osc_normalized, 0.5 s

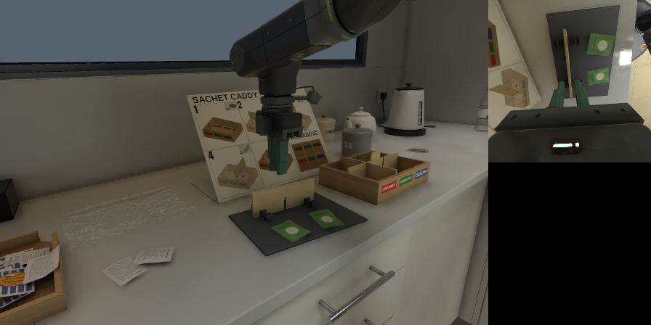R 489 -278 1013, 1 0 -100, -79 61 0, 20. Base. Camera 286 269 1203, 44 -85 -29, -89 -45 -5

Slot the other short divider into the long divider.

[0.003, -0.002, -0.287, 0.000, 0.000, 0.000, 0.64, 0.000, 0.000, 0.000]
